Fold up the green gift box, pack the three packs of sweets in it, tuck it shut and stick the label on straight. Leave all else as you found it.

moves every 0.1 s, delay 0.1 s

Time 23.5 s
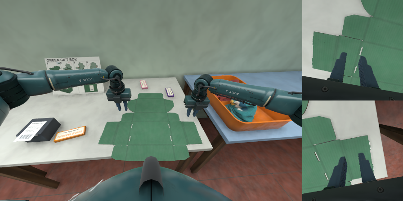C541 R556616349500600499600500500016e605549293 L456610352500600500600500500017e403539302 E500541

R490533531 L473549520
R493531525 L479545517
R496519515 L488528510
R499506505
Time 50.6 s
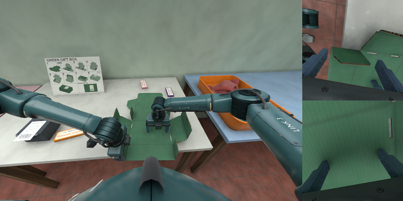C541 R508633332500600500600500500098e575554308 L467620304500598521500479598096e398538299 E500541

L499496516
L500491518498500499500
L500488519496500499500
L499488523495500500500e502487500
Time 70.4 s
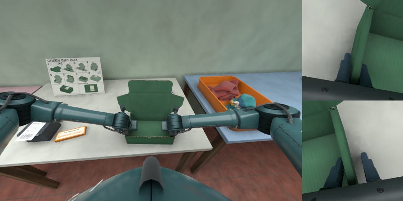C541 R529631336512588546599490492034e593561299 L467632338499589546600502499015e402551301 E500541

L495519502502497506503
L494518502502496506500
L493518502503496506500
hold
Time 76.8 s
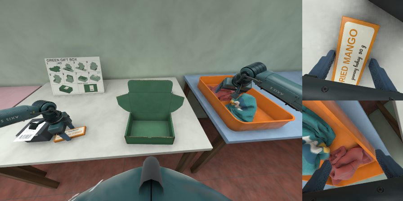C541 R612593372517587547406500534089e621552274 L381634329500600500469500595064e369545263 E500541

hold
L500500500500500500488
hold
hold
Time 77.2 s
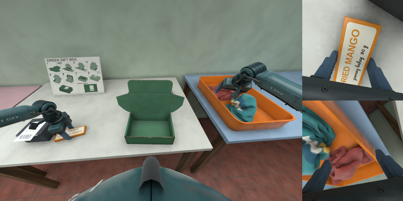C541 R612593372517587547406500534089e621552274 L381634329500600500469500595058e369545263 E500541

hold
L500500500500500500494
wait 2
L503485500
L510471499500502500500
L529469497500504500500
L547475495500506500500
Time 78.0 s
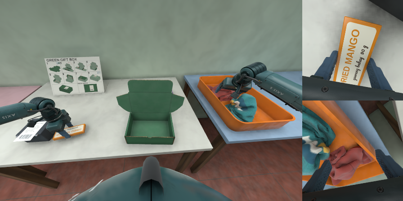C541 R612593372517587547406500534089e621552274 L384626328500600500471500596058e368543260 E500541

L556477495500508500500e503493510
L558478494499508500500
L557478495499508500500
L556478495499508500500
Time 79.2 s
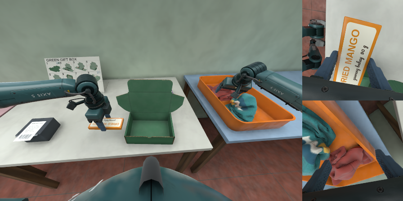C541 R613593372517587547406500534089e621551274 L445601322500600500501500600058e382535284 E500541

hold
hold
B500500504
B502498515
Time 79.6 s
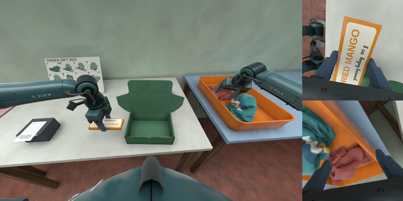C541 R612593372517587547406500534089e621551274 L445602323500600500501500600058e382536283 E500541

B505496530
B507494545
B509493558
B511492566
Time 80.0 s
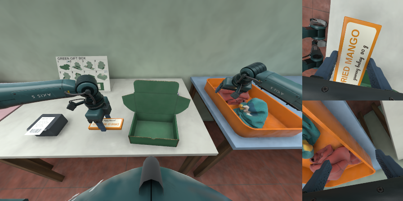C541 R612593372517587547406500534089e620551277 L445602323500600500501500600058e381536281 E500541

B511491569
B511491568
B510492564
B509493556
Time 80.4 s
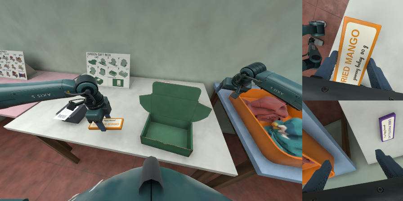C541 R612593372517587547406500534089e620551277 L445602323500600500501500600058e381536281 E500541

B507494544
B504496530
B502498514
hold
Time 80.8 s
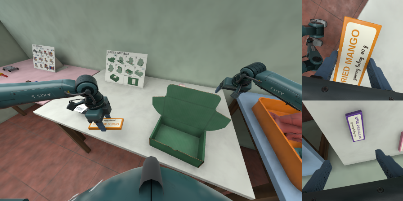C541 R612593372517587547406500534089e621551274 L445602323500600500501500600058e382536283 E500541

hold
hold
hold
hold
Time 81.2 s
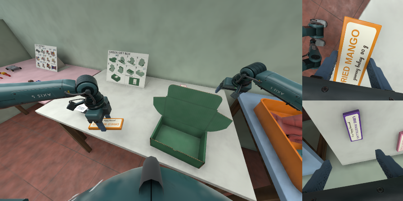C541 R612593372517587547406500534089e621551274 L445602323500600500501500600058e382536284 E500541

R499525506 L525501498500503500500
R498551513 L550502495500506500500
R499561516 L560504495500507500500
R500553513 L559504495500507500500
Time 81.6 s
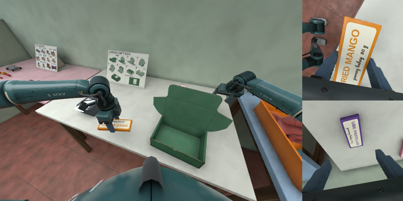C541 R612610377517587547406500534089e617557277 L462603321499600500508500600058e393536295 E500541

R499531507 L558504494500507500500e548500532
L558503495500507499500e548500527
L558502495500508499500e551501523
L558502495500509500500
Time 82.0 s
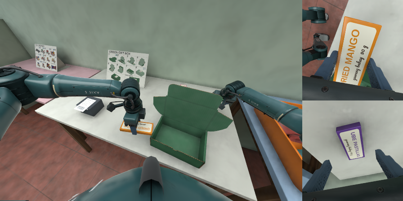C541 R612618379517587547406500534089e615560279 L488604319500600500519500598058e415536307 E500541

L559502495500509500500
R500501500 L559502495500509499500
L558503495500510499500
L557504495501510499500
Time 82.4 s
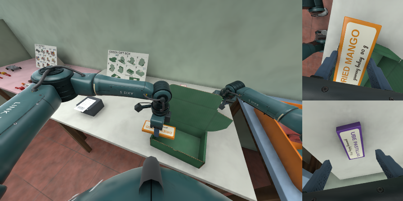C541 R612618379517587547406500534089e615560279 L514605316499600500533501595058e440538312 E500541

L555508495501510499500
L548510496500509500500
L529507498500505500500
hold
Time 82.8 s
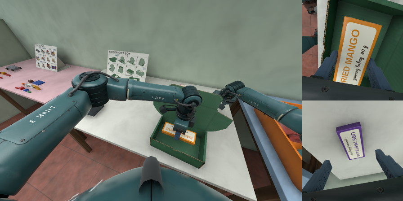C541 R612618379517587547406500534089e615560279 L533609314499600500544501590058e460542310 E500541

hold
L499500501
R500503500 L500503501
R499519503 L500520501
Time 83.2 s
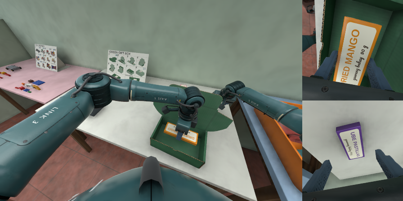C541 R612618379517587547406500534089e615560279 L533609315500600500544500590058e460542310 E500541

R497534505500500500493 L500538501
R497533505 L500547501
R500522504500501500488 L500545501
R501512503 L500531499
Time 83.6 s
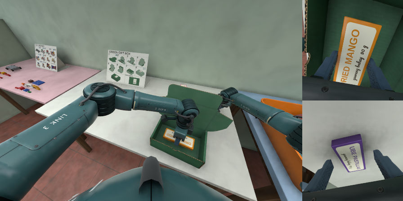C541 R611631381517587547406500535073e610565282 L533628315499600500544500590058e462552308 E500541

R501506502500500500485 L500516500
L500508501
L499505500
hold
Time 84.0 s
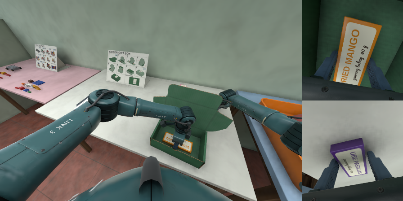C541 R611632381517587547406500535058e609566283 L533633315499600500544500590058e462555307 E500541

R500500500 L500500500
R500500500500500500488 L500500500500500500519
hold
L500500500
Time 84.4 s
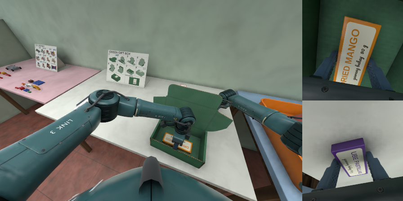C541 R611632381517587547406500535052e609566283 L533633315499600500544500590068e462555307 E500541

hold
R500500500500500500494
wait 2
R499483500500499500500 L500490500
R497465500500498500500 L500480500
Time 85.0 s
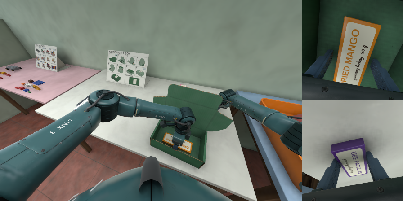C541 R611632381517587547406500535051e610565283 L533633315499600500544500590077e462554308 E500541

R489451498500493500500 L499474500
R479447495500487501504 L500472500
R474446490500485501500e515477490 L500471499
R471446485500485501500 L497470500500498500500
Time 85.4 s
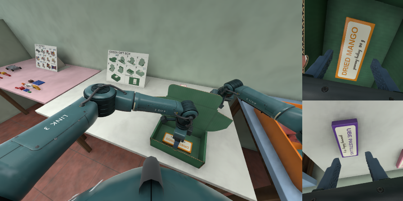C541 R605611380510587549402499522046e616557279 L533621315500600500544500590077e461547309 E500541

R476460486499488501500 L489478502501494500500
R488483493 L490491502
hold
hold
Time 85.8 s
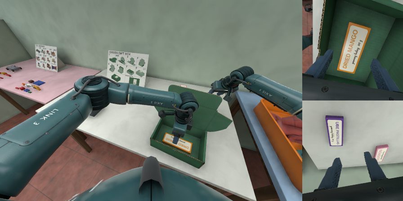C541 R597598375503587549400499508046e619553277 L530614315500600501539499592077e457544310 E500541

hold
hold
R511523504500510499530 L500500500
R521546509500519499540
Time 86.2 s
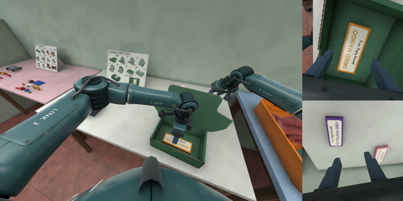C541 R598598376504587549401499510046e618554277 L530614315500600501539499592077e457544310 E500541

R525556510500520499539
R524553510501516499500
R518547509501511499500
R511540507500506499506
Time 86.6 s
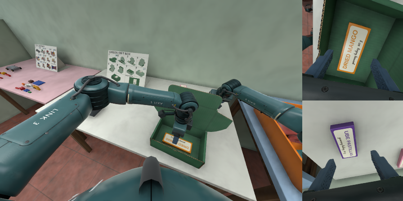C541 R608622380518587546407500536080e612563282 L530614315500600501539499592077e457544310 E500541

R505528505
R502517504501501500485
R501510503
R501506501500500500485
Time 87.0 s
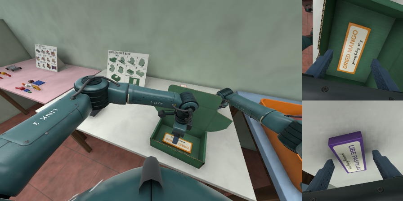C541 R610632382520587546408500540072e608567285 L530614315500600501539499592077e457544310 E500541

R500502501
hold
hold
R500500500500500500485
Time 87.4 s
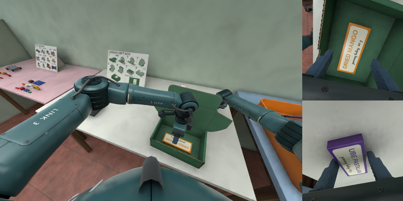C541 R610633382520587546408500539058e607567285 L530614315500600501539499592077e457544310 E500541

hold
hold
hold
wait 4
R500489500 L475491504502487501515
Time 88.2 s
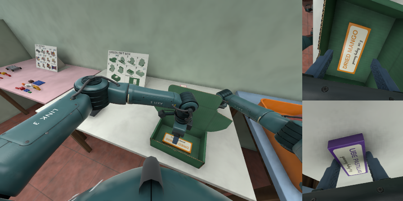C541 R610633383520587546408500539051e607567285 L530614315500600501539499592077e457544310 E500541

R500475499500499500500 L449482508504474503500
R497457495501495500500 L438481510504470503500
R494447488501490501500 L437485509504469503500
R491443484501487502500 L437489509505469503500
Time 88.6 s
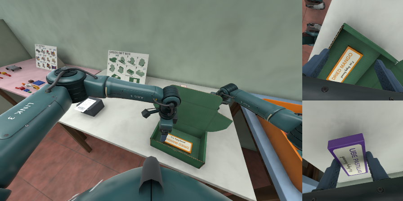C541 R609617380516586548405499532051e614561280 L506607319494600506498494600092e436537312 E500541

R486443482500486502500 L436490509506469502500
R481445480500486501500 L436491509506469502500
R479446478501486501500 L436492509506469502500
R477448476501486501500 L437494508506469501500
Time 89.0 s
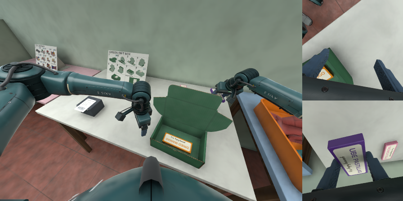C541 R601593371504586551401497512051e622552272 L479603323488599511454484587092e413533306 E500541

R474450474501486501500e511482485 L436495508507469501500
R471452474501486501500e508483489 L437496508507470501500
R469454473500486501500e506486491 L437496509507470501500
R466457471500486501500 L437497509507470501500
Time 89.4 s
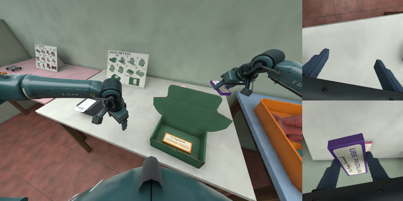C541 R589572360492585552400496491051e626545266 L451601327481597515420476555092e392532294 E500541

R464459470501486501500 L437497508508470501500
R462462469501486501500 L437498508508471500500e470500465
R460465468500486500500 L437498508509471500500
R457469467500486500500 L437497508509471500500
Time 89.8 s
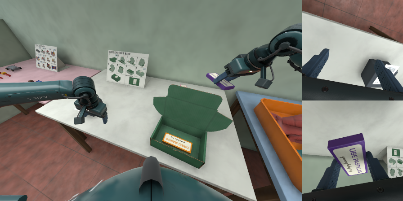C541 R573555346481584550404496471051e626541266 L423600331474595516404472511092e378533278 E500541

R455473466501486500500e496490508 L437498508509471500500
R453480464501486500500e494488510 L437498508509471501500
R451486463500486500500e492492515 L437498507509472501500
R450497463499487500500e490496518 L437498507510472500500
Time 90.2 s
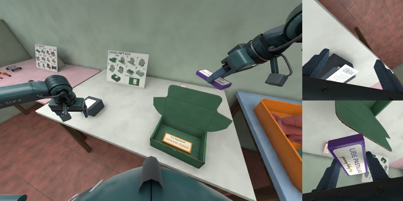C541 R553547331472584547412498452051e624537271 L395599334467593516410474466092e370535265 E500541

R450508464500487500500 L437497508511472500500
R455523467500486499500 L437497507511472501500
R463536472499486499500 L437496507511473501500
R472548479499486499500 L436496507512473501500
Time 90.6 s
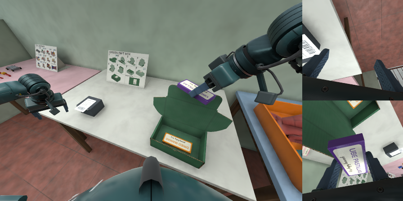C541 R534556317465585540424499436051e620540277 L367598337460590516433483428092e367537258 E500541

R482555485500486499500 L437495507512473501500
R492558491500487499500 L438495506512473501500
R500559496500487499500 L443495506512476501500
R506560500499487499500e510518478 L464497504508485501500e501497505
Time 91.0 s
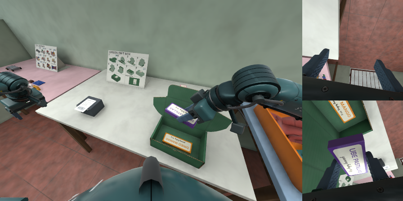C541 R529581312459585532438500421051e622551273 L340596339453587514467497406092e367538257 E500541

R510559503499487499500 L488498502
R512557505500488498500
R512553505500489498500
R508532503500493499500 L500501501500500500500
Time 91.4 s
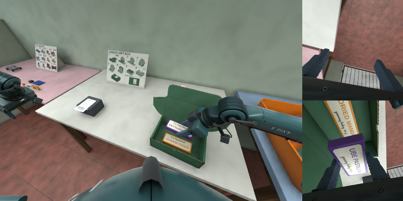C541 R534606314455587523454500411051e624557265 L336596340452586514472500404092e367537258 E500541

R504511501
L501500500
hold
R500502500
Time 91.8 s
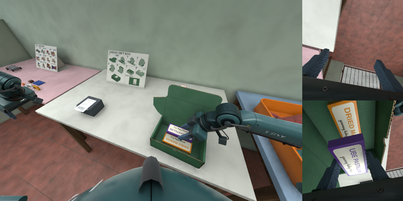C541 R535608314455587522456500410051e625558265 L337596340452587514472500404092e368537258 E500541

R500515500
R500530500500500500504
R500537500
R500536500
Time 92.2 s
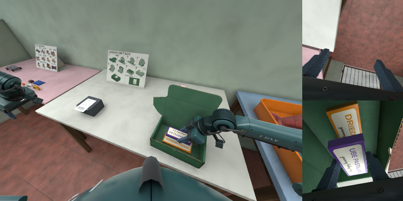C541 R535619314455587522456500410051e624562264 L337596340452587514472500404092e368537258 E500541

R500527499
R500516499
R500508500
R500505500500500500519
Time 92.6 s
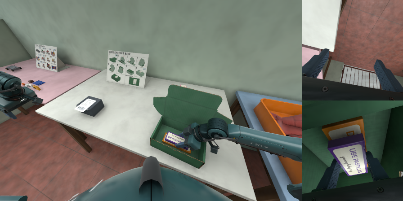C541 R535628314455587522456500410051e623565264 L337596340452587514472500404092e368537258 E500541

hold
hold
R500500500
hold
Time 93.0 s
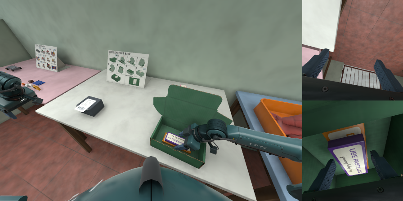C541 R534628314455587522456500410070e622566264 L337596340452587514472500404092e368537258 E500541

hold
R500490500e502493502
R500479500
R500469500
R500463499499500499486
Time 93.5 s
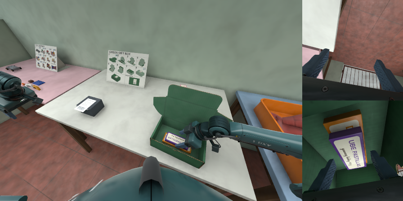C541 R535620314455587522456500410070e624562264 L337596340452587514472500404092e368537258 E500541

R501463491495500491500
R502466482491500482483
R502469477489500478500
R502474478489500479500
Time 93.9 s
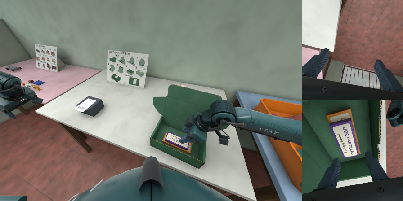C541 R536605307475596512456500410050e620557274 L337596340452586514472500404092e368537258 E500541

R501484486493500486500
hold
hold
hold
